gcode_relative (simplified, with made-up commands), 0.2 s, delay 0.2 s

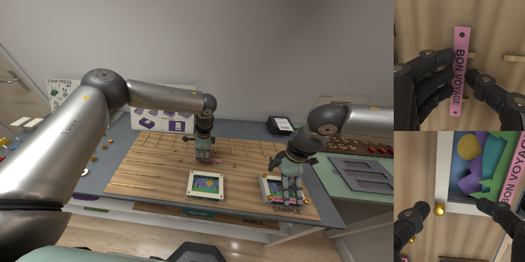R 433 -284 95, 0 -1 -100, -98 -20 0, 51, tips 0 -42 145, 23 103 129, 0 27 147, -23 102 130. L 543 25 53, -1 0 -100, 100 -1 -1, 10, tips 0 15 145, 23 -13 146, 0 -13 146, -23 -13 147. Base. Camera 137 8 603, 72 8 -69, 11 -99 0

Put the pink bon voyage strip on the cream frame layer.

T1 G91 G1 X5.7 Y-45.3 Z-1.3 A0.0 B0.5 C0.6 S30.2
T1 M100 (thumb) 0.0 7.0 0.1
